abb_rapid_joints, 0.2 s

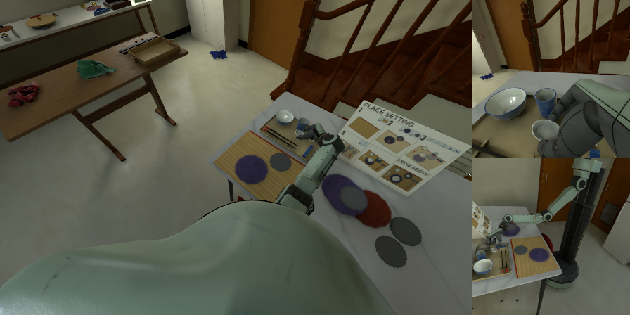R joints 23 36 57 39 -54 3, 820 -137 63, 26 59 -76, 92 -40 0, 20, tips 19 28 149, 20 81 150, 8 54 76, -14 51 67. Torso joints 614. Base. Camera 97 21 810, 51 17 -84, 31 -95 0
MoveAbsJ [22.8,35.6,56.7,38.6,-54.2,2.8], vmax, fine, tool0;
g_MoveTo 20.4;
Set_thumb [19.1,27.8,148.6];
Set_index [20.3,80.7,149.7];
Set_middle [8.1,53.8,75.5];
Set_ring [-13.9,50.6,67.5];
Set_torso [613.6];
Set_base [0.0,0.0,0.0];

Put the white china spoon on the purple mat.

MoveAbsJ [19.8,28.8,68.4,30.6,-53.4,15.1], vmax, fine, tool0;
g_MoveTo 4.9;
Set_thumb [20.3,42.3,145.7];
Set_index [21.9,68.0,146.7];
Set_middle [8.1,53.9,75.3];
Set_ring [-13.5,50.3,67.6];
